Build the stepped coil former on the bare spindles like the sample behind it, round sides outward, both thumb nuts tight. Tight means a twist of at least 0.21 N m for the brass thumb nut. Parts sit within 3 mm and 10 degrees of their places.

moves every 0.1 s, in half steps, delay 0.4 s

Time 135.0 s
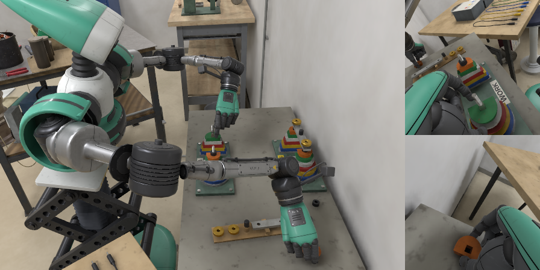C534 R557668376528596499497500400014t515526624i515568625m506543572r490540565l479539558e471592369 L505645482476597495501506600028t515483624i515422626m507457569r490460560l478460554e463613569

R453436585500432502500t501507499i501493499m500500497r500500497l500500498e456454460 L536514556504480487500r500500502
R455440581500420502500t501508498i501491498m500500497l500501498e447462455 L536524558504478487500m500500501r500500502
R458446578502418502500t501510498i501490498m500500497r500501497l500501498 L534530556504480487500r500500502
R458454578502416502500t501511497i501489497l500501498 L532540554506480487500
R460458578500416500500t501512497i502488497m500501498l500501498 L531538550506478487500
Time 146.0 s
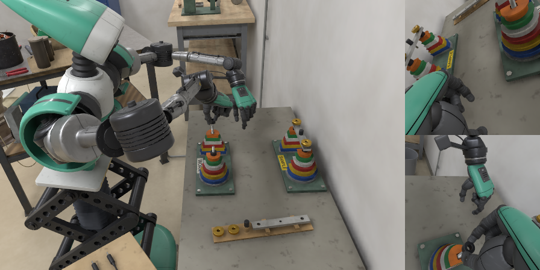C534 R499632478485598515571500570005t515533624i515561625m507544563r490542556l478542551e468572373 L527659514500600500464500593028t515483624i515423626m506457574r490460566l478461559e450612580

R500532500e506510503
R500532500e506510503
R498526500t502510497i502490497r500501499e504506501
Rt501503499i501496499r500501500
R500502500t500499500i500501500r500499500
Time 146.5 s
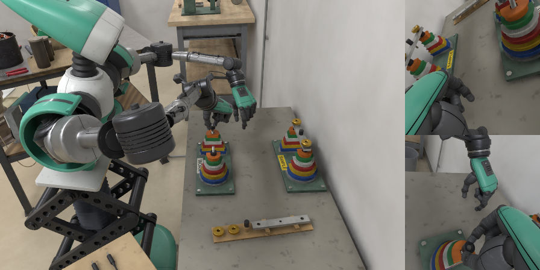C534 R499637478485598515571500570005t515533624i515561625m507544563r490542556l478542551e468574372 L527659514500600500464500593028t515483624i515423626m506457574r490460566l478461559e450612580

Ri499502500r500499500
R502500498t500499500i499503500
R510488486t500498500
R524476470500502500500i500503500
R547468445500508500500t500492500i500507500m500499503r500500503l500499502
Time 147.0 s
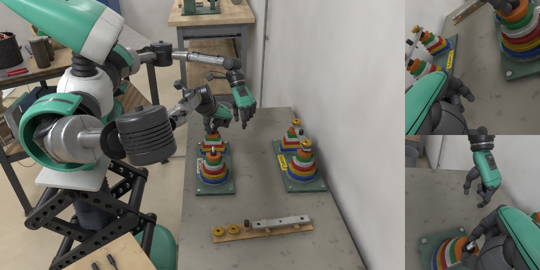C534 R499642478485598515571500570007t515531625i516562625m507544563r490542556l478542551e469575373 L527659514500600500464500593028t515483624i515423626m506457574r490460566l478461559e450612580

R564470422498520500500t500492500i500508500m499499507r500499504l500499503
R569476404496542499500i500506500m499499509r500501505l500499503e462486461
R565484398494564497500r500499505l501498504e461480465
R556490397493578495500m500500504r500499505e466480474
R550498398492582497500m500500502l501499503e476482485
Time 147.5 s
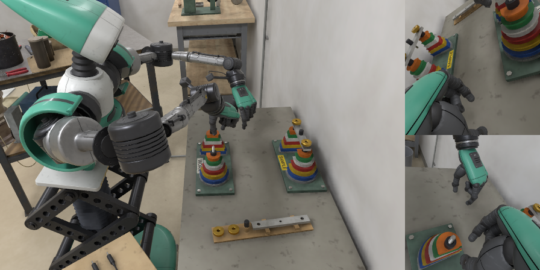C534 R505638472486598515573500568012t515528625i515566625m507544564r490542557l478541552e467576369 L527659515500600500464500593028t515483624i515423626m506457574r490460566l478461559e450612580

R547498399492584497500m500501502r500500502e485482496
R544502395490586499500r500500502l500500502e494486503
R542500395490586499500e501486510
R542500395490584501500e508486517
R540506396490584503500e517492522
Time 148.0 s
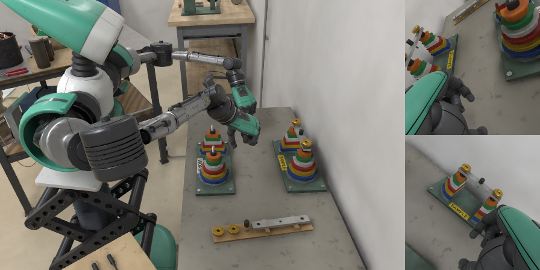C534 R523635444497599515599501512021t515522625i515572625m506543573r490540565l479539558e458572360 L527659514500600500464500593028t515483624i515423626m506457574r490460566l478461559e450612580

R540518397490586503500e526498529
R538542408493586505500e540508539
R533564419493584505500e548524544
R528574438493578505500e555542547
R518580455495570505500e552562541 Le500502500
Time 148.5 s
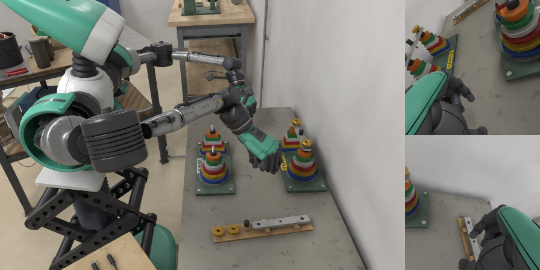C534 R533635419504600508585501447021t515522625i515572625m506544574r490540566l478539559e458570362 L527659514500600500464500593028t515483624i515423626m506457574r490460566l478461559e450612580

R512566472497556505500
R506550483498538502500
R503522494500520500500
hold
hold
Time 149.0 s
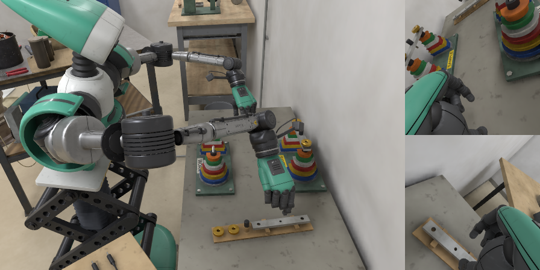C534 R541653399501600500524500403021t515522625i515572625m506544574r490540566l478539559e470578372 L527659514500600500464500593028t515483624i515423626m506457574r490460566l478461559e450612580

R500500500
R500502500
R500512502
R500522502
R502528502
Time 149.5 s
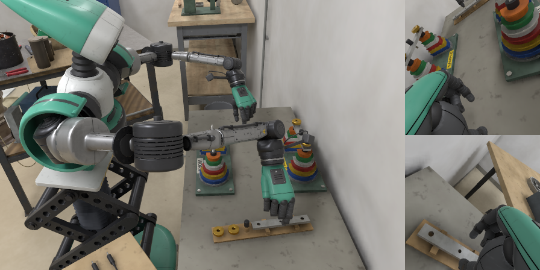C534 R542658398500600500511500401021t515522625i515572625m506544574r490540566l478539559e473583376 L527659514500600500464500593028t515483624i515423626m506457574r490460566l478461559e450612580

R502528500t500503500i500498500
R500524500t500506500i500495500
R498516500
R500508500t500505500i500495500
Rt500505500i500495500
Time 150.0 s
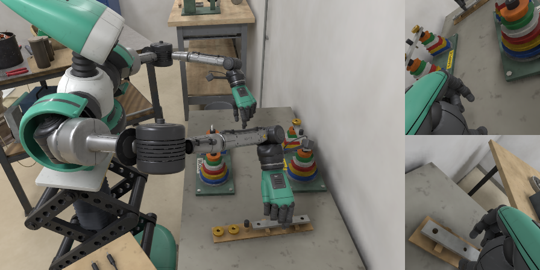C534 R542662398500600500511500401021t515522625i515572625m506544574r490540566l478539559e474585376 L527659514500600500464500593028t515483624i515423626m506457574r490460566l478461559e450612580

Ri500495500
Rt500505500i500495500
Rt500501500i500499500
R498496500t501507498i501493498m500500499r500500499
R498478500t501513496i502487496m500500497r500500497l501501498
